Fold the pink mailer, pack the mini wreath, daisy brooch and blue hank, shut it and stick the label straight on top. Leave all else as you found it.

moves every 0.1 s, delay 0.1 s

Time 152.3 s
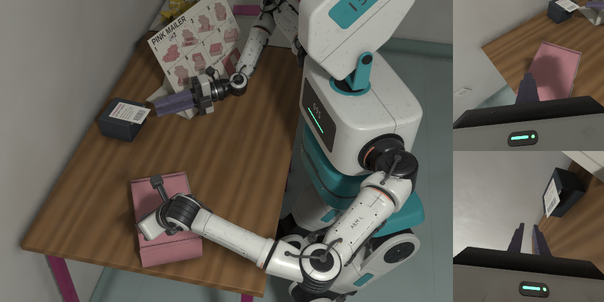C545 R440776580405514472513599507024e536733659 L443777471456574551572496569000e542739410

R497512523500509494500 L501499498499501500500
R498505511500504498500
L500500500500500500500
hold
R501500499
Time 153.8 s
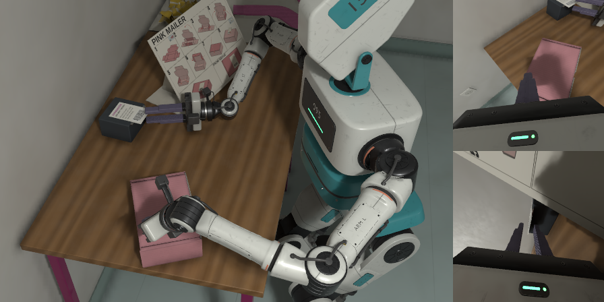C545 R429790588401499487499600500028e529752653 L444776469455574550574499568000e544738409

R496500500
hold
hold
hold
R500497500
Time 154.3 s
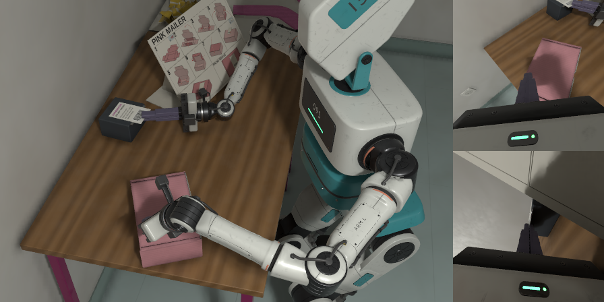C545 R427790588401499487499600500000e528753652 L444776469455574550574499568000e544738409

R500495500
R499491500500500499500
R495488502499500497500
R492487503498500495500
R489485504498500494500
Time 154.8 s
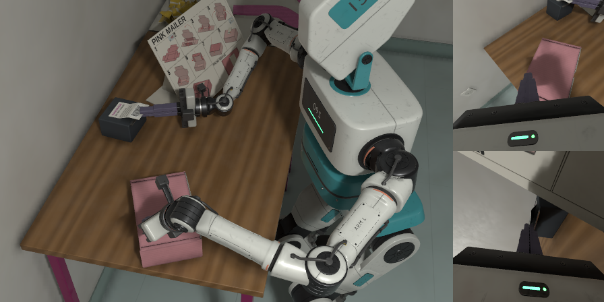C545 R425786589401502488502600499000e528750653 L445776469455574550574499568000e544738409

R488483504498500494500
R488480504498500493500
R487478504498500493500
R487478504498500494500
R487479505498500494500
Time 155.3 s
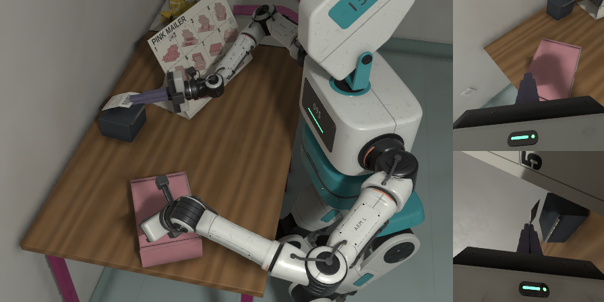C545 R418775591402514487514599495000e529742655 L445776469455574550574499568000e544738409

R487478505497500493500
R488477504498500494500
R493475499500499499500
R499476492501498504500
R510488475501496505500
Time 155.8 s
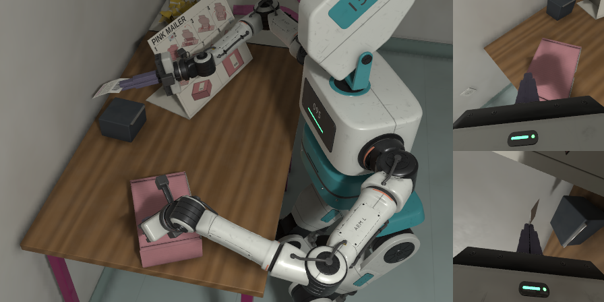C545 R413762592403520486521597493000e529738656 L444776469455574550574499568000e544738409

R519501459501494504500
R524508450500492502500
R525509447500491502500
R525509446500491502500
R526510446500491502500e483521484
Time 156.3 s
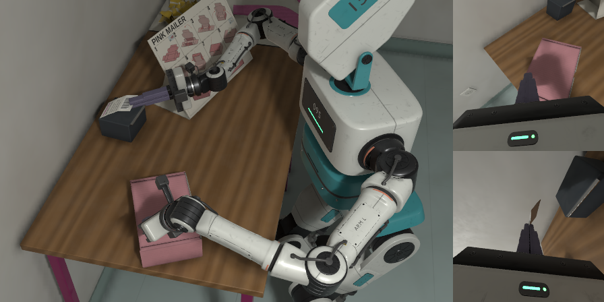C545 R424763567405515473516599497000e524744653 L445776469455574550574499568000e544738409

R526509447500491502500
R526509447500491502500
R527510447500492502500
R528509447500492502500
R527509447500491502500e485525472
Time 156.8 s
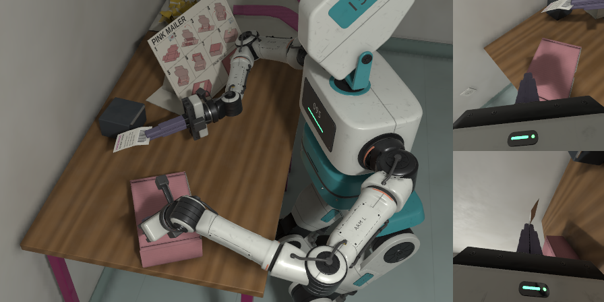C545 R439768537410511458512599499000e515759641 L444776469455574550574499568000e544738409

R527509448500491502500
R527508448500491502500
R528509448501491502500
R528509449501491502500
R526508453500492502500e494518467
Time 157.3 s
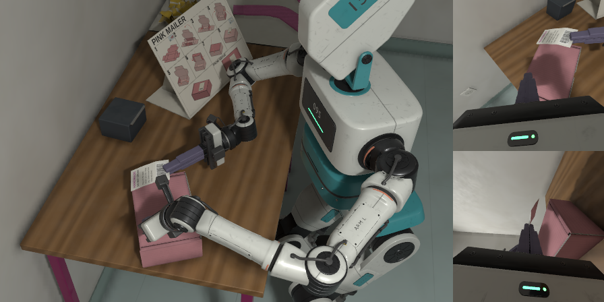C545 R454773508418508444508600502000e508774623 L445776469455574550574499568000e544738409

R520506464499494502500e495511475
R513504477500496501500e497506484
R506502489
R501500497500499500500
hold
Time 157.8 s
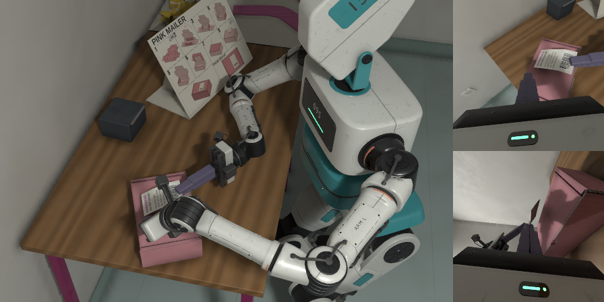C545 R462776494422506437506600502000e506780610 L445776469455574550574499568000e544738409

hold
R500500501
hold
hold
R500500501
hold
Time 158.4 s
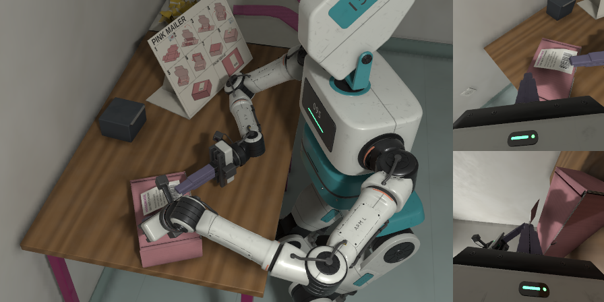C545 R462776494423506437506600502000e506780611 L445776469455574550574499568000e544738409

hold
hold
R500503499 L499502509
R500507499 L497504519
R500511499 L495507533500502500500
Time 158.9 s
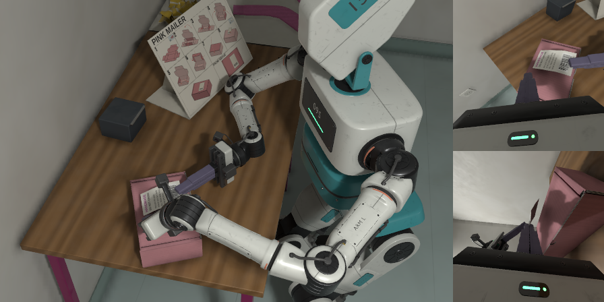C545 R462776494423506437506600502000e506780611 L444776472455574550574499568000e544738409

R500513498 L494510543
R500514498500499500500 L495515540500501500500
R500514498 L496518529500501500500
R499511498 L498519515
R500508498 L499517505
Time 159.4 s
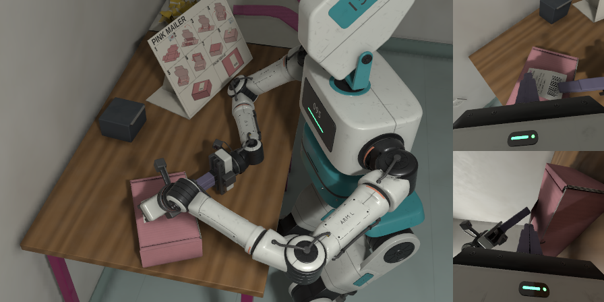C545 R462784493423506436506600502000e509782611 L442784491457574551575499566000e535741417

R500504500 L500514500
R500502500500500500510 L500510499
L500508499
hold
hold
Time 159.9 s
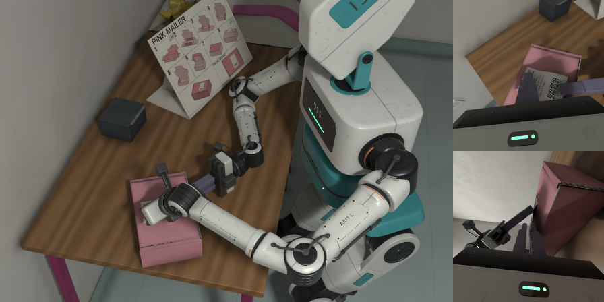C545 R462785493423506436506600502010e510783611 L441788491456573552575499566000e536744418

hold
hold
hold
hold
R498500500
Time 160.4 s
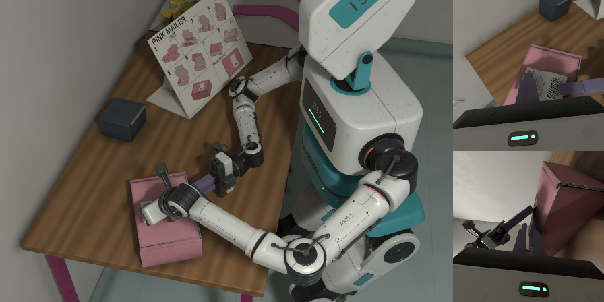C545 R462785493423506436506600502010e510783611 L441788491456573552575499566000e536744418

hold
hold
hold
R506500505
R513499512 L500508499
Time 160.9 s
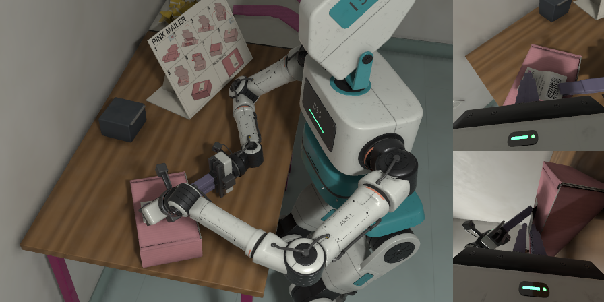C545 R462785493423505436506600502010e510783611 L441788491456573552575499566000e536744418

R517498518
R517495524500500500522 L501506499
R509486534e506483534 L501499500499500499500
R499479542500500500540e504470543 L504491500e500491497
R494475545500500500540e508463546 L513491503e506491492
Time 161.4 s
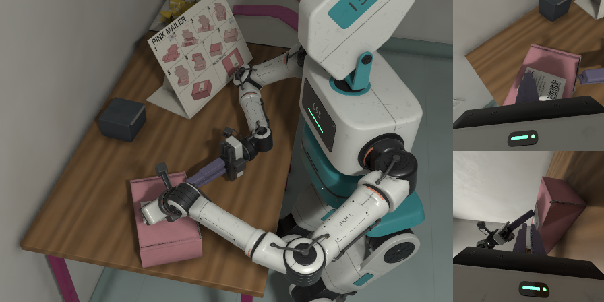C545 R469780508423506436506600502014e514780623 L442788491456574551575499566000e536744418

R494475544500500500535e512460544 L521498504
R495481533e511467533 L516509503
R496489520e509479519 L506514501
R498495509e505490508 L501510501
R500499503
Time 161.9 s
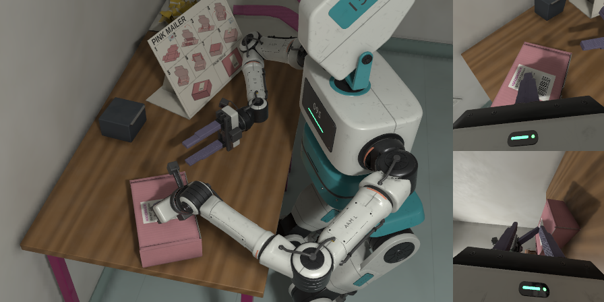C545 R467770525423506436506600502060e519762643 L448788492456573551575499566000e539743414

L501498500
L504490500
L512490503
L520498505
L515509504
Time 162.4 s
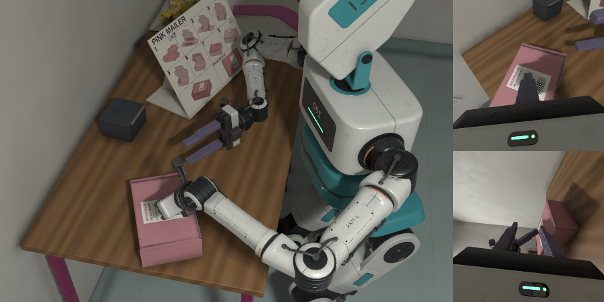C545 R467770526423506436506600502060e519761644 L452786493456574551575499566000e540741413

L506515501
L502511501
L501505500
L502497500
L504490500
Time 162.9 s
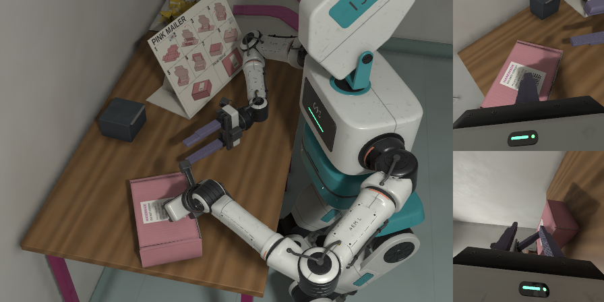C545 R467770526423506436506600502060e519761644 L455788494456574551575499566000e542743411

L512489503
L520498505
L515509503
L506516502
L502512501
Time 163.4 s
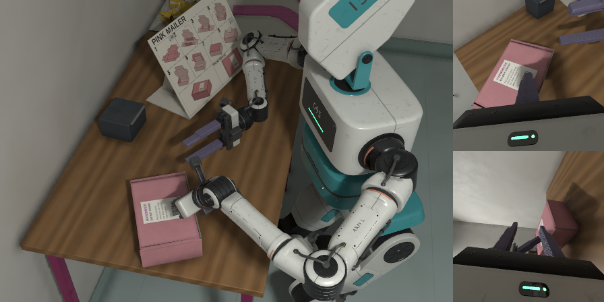C545 R467770526423506436506600502060e519761644 L462788495456574551575499566000e545742409

L501505500
L501497500
L502486498499501499510
L503470493500500500508
L506463485500500500534
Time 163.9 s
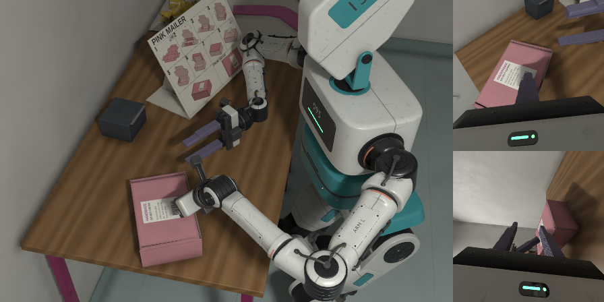C545 R467771526423506436506600502060e519761644 L462784495456574551576499565000e545742408

L511466469
L516472455500500499540
L519475449500500499540e537487478
L518477452500501500540
L514482463500501500536
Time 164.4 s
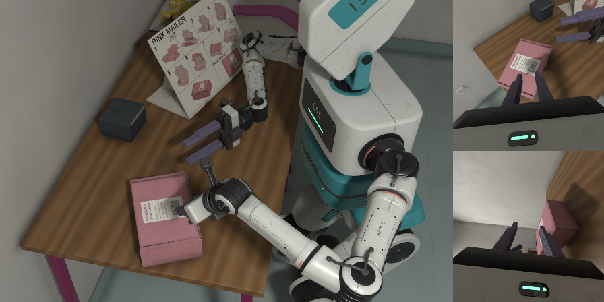C545 R467771526423506436506600502060e519761644 L470767473456574551575499566044e559734399

L509489476
L504495489
hold
hold
hold
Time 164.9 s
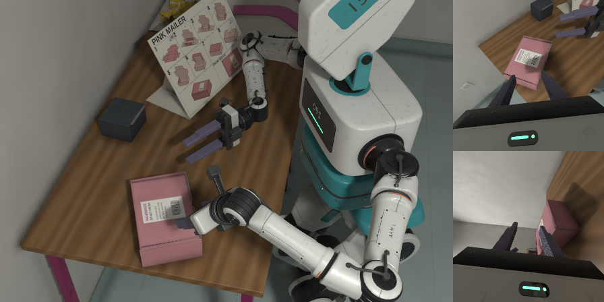C545 R467770526423506436506600502060e519761644 L474763465457574551576499565069e567732396

hold
hold
hold
hold
hold
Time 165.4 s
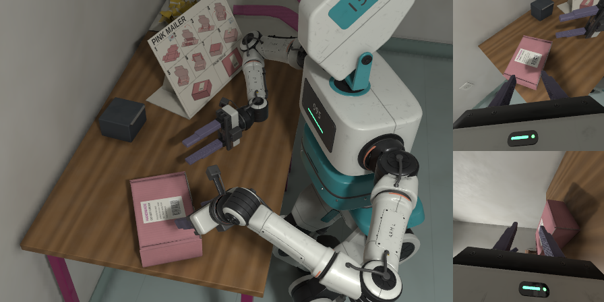C545 R467770526423506436506600502060e519761644 L473763465457574551576499565069e567732396

hold
hold
hold
hold
hold
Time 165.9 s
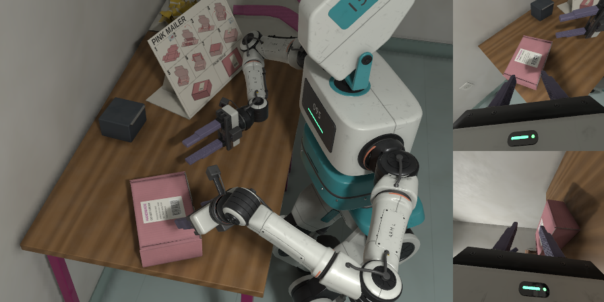C545 R467770526423506436506600502060e519761644 L473763465457574551576499565069e567732396

done
